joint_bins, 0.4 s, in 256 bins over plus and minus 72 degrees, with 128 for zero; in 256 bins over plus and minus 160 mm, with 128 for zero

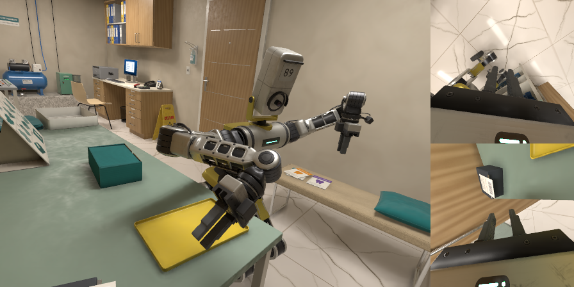R joints 138 71 -132 98 -130 108 11, 412 -581 152, 2 -82 -57, -1 57 -82, 30. L joints 129 50 -91 113 -55 105 -67, 330 189 193, 1 0 -100, 71 -70 1, 20. Torso joints 229. Base. Camera 708 -829 476, -72 62 -31, 62 78 10

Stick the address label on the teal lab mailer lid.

110 120 134 88 130 123 127 70 128 128 128 128 128 128 128 47 128 128 128 128
